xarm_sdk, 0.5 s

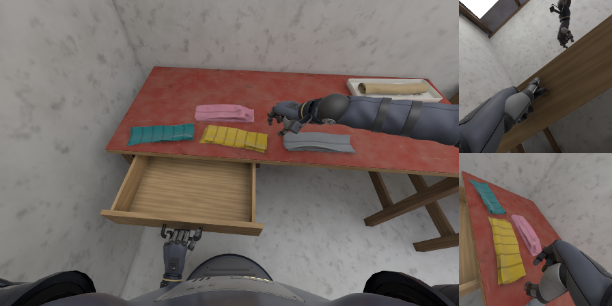R 574 -162 921, 14 10 -98, 81 56 17, 22, tips 15 21 124, 15 72 125, 7 44 74, -10 40 66, -22 40 59. L 287 151 678, 87 -9 -48, -48 3 -87, 0, tips 63 -97 78, 22 -52 66, 5 -50 64, -12 -50 64, -29 -51 78. Base. Head 0 54. Camera 124 -1 1396, 58 0 -81, 0 -100 0
right.set_servo_cartesian([574.1, -161.7, 920.9, 170.0, -0.1, 124.8])
right.set_gripper_position(190)
right.move_thumb(14.6, 21.3, 124.2)
right.move_index(15.3, 72.2, 125.3)
right.move_middle(6.5, 43.5, 73.9)
right.move_ring(-9.8, 40.4, 66.3)
right.move_little(-21.7, 39.6, 58.9)
left.set_servo_cartesian([287.1, 150.7, 678.0, -119.0, -0.9, -95.6])
left.set_gripper_position(0)
left.move_thumb(63.3, -97.4, 78.0)
left.move_index(22.5, -52.2, 65.9)
left.move_middle(4.9, -49.9, 63.9)
left.move_ring(-12.3, -50.2, 63.9)
left.move_little(-29.3, -51.1, 78.4)
base.move(0.0, 0.0, 0.0)
head.move(0.0, 54.3)

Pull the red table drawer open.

right.set_servo_cartesian([573.0, -161.4, 921.8, 170.0, 0.0, 124.8])
right.set_gripper_position(186)
right.move_thumb(14.8, 21.0, 124.2)
right.move_middle(6.5, 43.7, 73.1)
right.move_ring(-9.9, 40.3, 65.5)
right.move_little(-21.3, 39.7, 58.6)
left.set_servo_cartesian([266.1, 153.3, 675.2, -118.3, -0.7, -95.0])
left.move_thumb(64.1, -96.0, 79.5)
left.move_index(23.4, -52.2, 63.0)
left.move_middle(4.9, -50.1, 61.2)
left.move_ring(-12.3, -50.1, 62.6)
left.move_little(-29.3, -49.9, 77.2)
head.move(-0.1, 54.3)
